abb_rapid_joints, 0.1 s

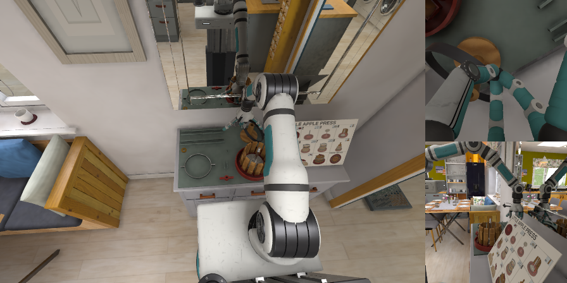R joints 6 64 74 1 42 -5, 694 -66 145, 0 1 -100, 100 -3 0, 3, tips 0 -7 145, 117 -38 125, 5 9 146, -6 9 146, -110 -36 130. Torso joints 929. Base. Camera 15 181 1017, 55 -5 -83, -9 -100 0
MoveAbsJ [6.3,63.9,73.7,0.9,42.5,-5.1], vmax, fine, tool0;
g_MoveTo 3.1;
Set_thumb [0.0,-7.3,145.5];
Set_index [116.8,-37.9,125.0];
Set_middle [5.1,8.6,145.7];
Set_ring [-6.4,9.4,146.0];
Set_little [-110.4,-36.2,130.0];
Set_torso [929.1];
Set_base [0.0,0.0,0.0];

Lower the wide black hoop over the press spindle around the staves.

MoveAbsJ [12.5,62.6,72.3,14.3,48.0,-20.6], vmax, fine, tool0;
g_MoveTo 0.0;
Set_thumb [0.0,12.7,131.2];
Set_index [117.3,-38.0,124.6];
Set_middle [-4.1,-4.9,135.6];
Set_ring [2.0,-3.0,136.7];
Set_little [-111.4,-36.5,129.0];
Set_base [-0.1,0.0,0.0];
